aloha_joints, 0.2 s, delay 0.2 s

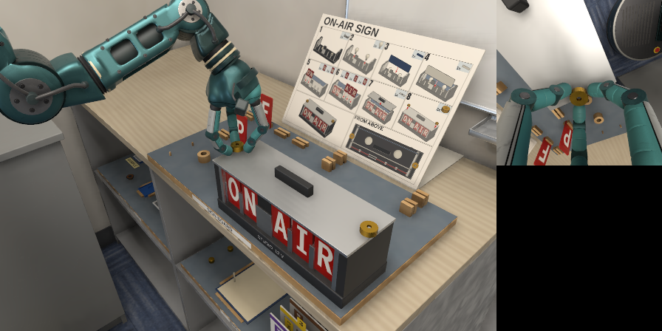R joints -11 19 89 -30 -82 -132, 530 35 151, -1 0 -100, -77 64 1, 26, tips 0 -21 152, 19 11 151, -19 11 152. Torso joints 830. Base. Camera 345 -598 555, 25 78 -57, 94 -35 -6
[-0.198, 0.339, 1.550, -0.523, -1.434, -2.308, 0.18, 0.000, -0.021, 0.152, 0.019, 0.011, 0.151, -0.019, 0.011, 0.152, 0.830, 0.000, 0.000, 0.000]

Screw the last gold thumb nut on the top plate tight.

[-0.102, 0.272, 1.653, -0.117, -1.240, -2.963, 0.20, 0.000, -0.023, 0.152, 0.019, 0.012, 0.152, -0.020, 0.012, 0.152, 0.830, 0.000, 0.000, 0.000]
